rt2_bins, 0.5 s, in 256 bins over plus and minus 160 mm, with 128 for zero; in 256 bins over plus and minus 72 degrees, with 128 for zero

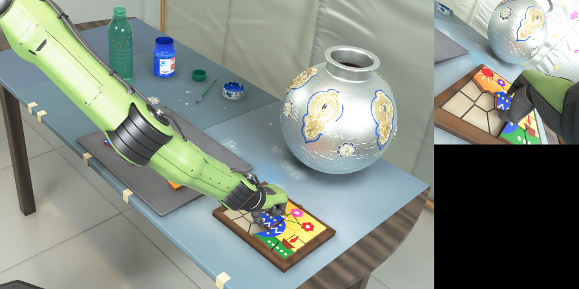R 282 -669 36, 17 -12 -98, 85 -49 21, 17, tips 15 25 124, 15 69 125, 6 45 63, -10 43 56. Base. Camera -695 -792 932, 79 22 -58, 32 -94 8

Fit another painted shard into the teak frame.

0 129 126 126 126 129 128 206 127 116 130 126 139 130 128 128 128 128 128 128 128 128 128
